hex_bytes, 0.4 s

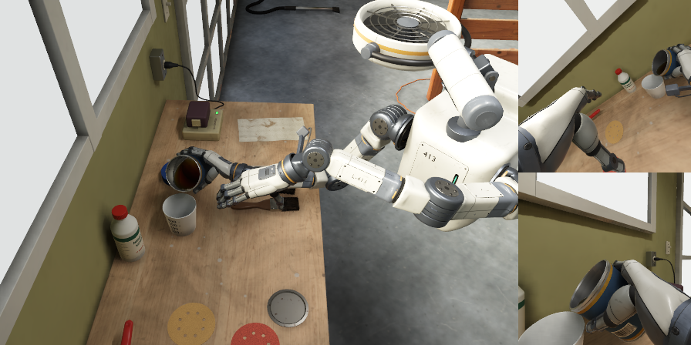R -212 966 981, -87 49 -7, -42 -64 64, 96, tips 15 -10 123, 21 109 121, 4 107 126, -12 107 121, -29 105 102. L -18 802 714, -20 98 0, 98 20 -1, 96, tips 15 24 116, 21 -118 118, 4 -119 118, -13 -119 114, -28 -114 95. Camera 1119, 0 70 71, 100 0 0

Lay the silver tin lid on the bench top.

8107F180A8017CF7C214F800800800800800800800800800800800800800800800800800800800800800000800800800800800800800800800800800800800800800
